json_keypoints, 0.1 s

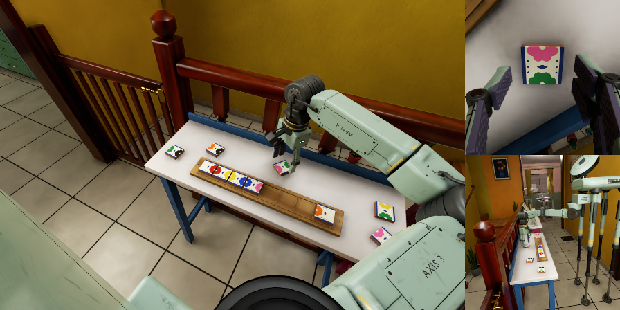R 696 131 47, 0 0 -100, 56 83 0, 65. Base. Camera 223 41 570, 57 35 -74, 52 -85 0
{"arm": {"points": [696.6, 131.1, 167.0, 672.9, 96.1, 46.9, 720.1, 166.7, 47.1]}, "base": [0.0, 0.0, 0.000]}

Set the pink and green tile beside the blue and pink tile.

{"arm": {"points": [696.4, 131.2, 159.0, 672.8, 96.2, 38.9, 720.2, 166.6, 39.1]}}
